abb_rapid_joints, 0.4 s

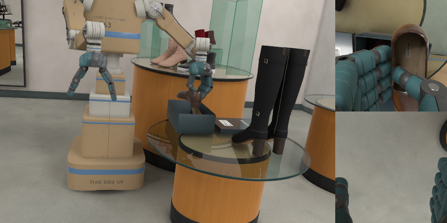R joints 54 -2 59 5 -107 -73, 641 -84 251, 0 0 -100, 0 100 0, 156, tips 0 -96 181, 43 93 184, 14 93 184, -14 93 184, -43 93 184. L joints 7 52 105 51 -102 110, 419 474 225, 2 3 -100, 11 -99 -3, 0, tips 0 13 180, 43 -10 183, 14 -10 183, -14 -10 183, -43 -10 183. Torso joints 412. Camera 1951 -28 548, -94 21 -27, 19 98 9
T_ROB_R: MoveAbsJ [53.9,-2.0,59.5,4.9,-107.1,-72.8], vmax, fine, tool0;
T_ROB_R: g_MoveTo 156.4;
T_ROB_R: Set_thumb [0.0,-95.8,180.6];
T_ROB_R: Set_index [42.7,92.9,183.7];
T_ROB_R: Set_middle [14.2,92.9,183.7];
T_ROB_R: Set_ring [-14.2,92.9,183.7];
T_ROB_R: Set_little [-42.7,92.9,183.7];
T_ROB_L: MoveAbsJ [6.8,51.5,105.1,51.1,-102.0,109.9], vmax, fine, tool0;
T_ROB_L: g_MoveTo 0.0;
T_ROB_L: Set_thumb [0.0,12.8,179.6];
T_ROB_L: Set_index [42.7,-10.0,182.9];
T_ROB_L: Set_middle [14.2,-10.0,182.9];
T_ROB_L: Set_ring [-14.2,-10.1,182.9];
T_ROB_L: Set_little [-42.7,-10.0,182.9];
Set_torso [412.2];

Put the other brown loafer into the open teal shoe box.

T_ROB_R: MoveAbsJ [53.9,-2.0,59.3,4.9,-106.9,-72.8], vmax, fine, tool0;
T_ROB_L: MoveAbsJ [-0.5,51.5,111.9,50.4,-104.9,106.0], vmax, fine, tool0;
T_ROB_L: g_MoveTo 0.3;
T_ROB_L: Set_thumb [0.0,-8.2,169.6];
T_ROB_L: Set_index [42.7,-1.2,179.2];
T_ROB_L: Set_middle [14.2,-1.2,179.2];
T_ROB_L: Set_ring [-14.2,-1.3,179.2];
T_ROB_L: Set_little [-42.7,-1.2,179.1];
